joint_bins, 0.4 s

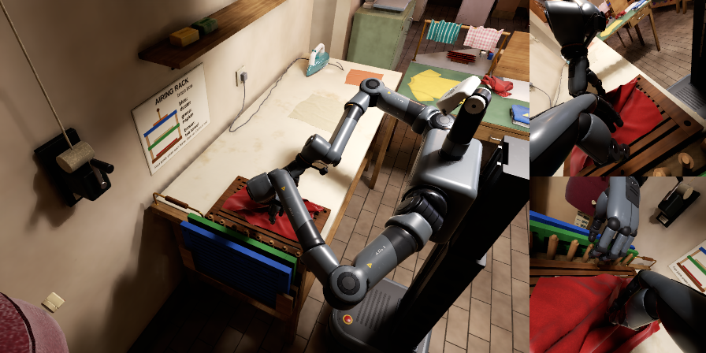R joints 90 41 -90 113 57 -50 62, 514 118 957, 0 0 -100, 71 70 0, 0, tips 15 38 125, 24 50 125, 6 50 125, -13 47 121. L joints 32 75 -20 114 108 -84 -46, 491 260 985, -1 12 -99, -4 99 12, 30, tips 17 -23 124, 26 -70 125, 6 -70 124, -15 -71 121. Torso joints 629. Base. Camera 169 935 1885, 35 -64 -69, -88 -48 0

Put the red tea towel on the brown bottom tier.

128 121 129 127 120 116 149 0 128 128 128 128 128 128 128 128 128 128 128 128 157 106 111 94 116 113 122 81 128 128 128 128 128 128 128 128 128 128 128 128 128 128 128 128
